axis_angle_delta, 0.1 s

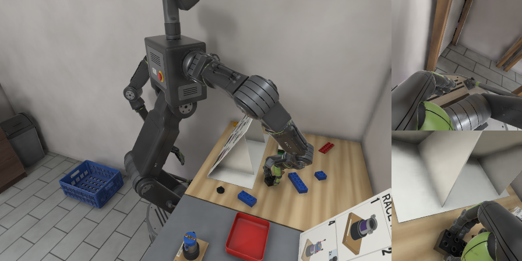R 197 -468 802, 0 0 -100, 20 98 0, 30, tips 15 23 124, 24 68 126, 6 68 126, -10 40 66, -21 40 59. L -9 111 556, -35 -70 -63, -94 27 21, 96, tips 15 12 123, 21 -106 124, 4 -106 125, -12 -107 122, -28 -104 102. Base. Camera -365 -948 1464, 37 76 -53, 89 -46 -4

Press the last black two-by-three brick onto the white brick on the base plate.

right position: 0.0 0.0 0.0; gripper: 1.4; thumb: 0.0 0.5 -0.1; index: 0.0 -0.5 0.0; middle: 0.0 -0.5 -0.1; ring: 0.0 0.0 0.0; little: 0.0 0.0 0.0
left position: 0.0 0.0 0.0; rotation: -0.18 0.98 0.02 0.1; thumb: 0.0 0.0 0.0; index: 0.0 0.0 0.0; middle: 0.0 0.0 0.0; ring: 0.0 0.0 0.0; little: 0.0 0.0 0.0
base: 0.0 0.0 0.0
